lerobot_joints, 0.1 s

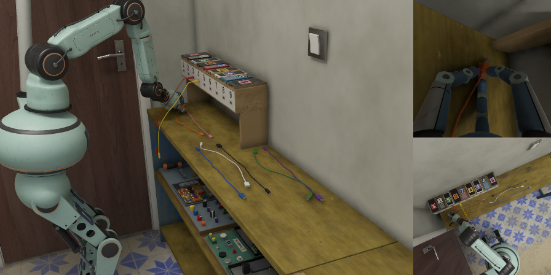R joints -16 56 109 -19 -49 60, 562 247 780, 69 47 -55, 72 -55 42, 18, tips 0 -17 147, 15 9 147, -15 9 147. Torso joints 277. Base. Camera -199 -1724 1460, 38 85 -37, 90 -43 -5
{"j1.pos": -16.3, "j2.pos": 55.8, "j3.pos": 109.2, "j4.pos": -18.9, "j5.pos": -48.7, "j6.pos": 60.0, "grip.pos": 13, "thumb_x.pos": 0.0, "thumb_y.pos": -16.8, "thumb_z.pos": 146.8, "index_x.pos": 15.5, "index_y.pos": 8.8, "index_z.pos": 146.5, "middle_x.pos": -14.8, "middle_y.pos": 8.6, "middle_z.pos": 146.7, "t1.pos": 276.8, "forward.pos": 0.0, "left.pos": 0.0, "turn_left.pos": 0.0}

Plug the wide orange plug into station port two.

{"j1.pos": -16.3, "j2.pos": 56.2, "j3.pos": 108.8, "j4.pos": -18.9, "j5.pos": -48.7, "j6.pos": 60.0, "grip.pos": 7, "thumb_x.pos": 0.0, "thumb_y.pos": -11.8, "thumb_z.pos": 146.8, "index_x.pos": 11.5, "index_y.pos": 6.8, "index_z.pos": 146.5, "middle_x.pos": -9.8, "middle_y.pos": 5.6, "middle_z.pos": 146.7, "t1.pos": 276.8, "forward.pos": 0.1, "left.pos": 0.0, "turn_left.pos": 0.0}
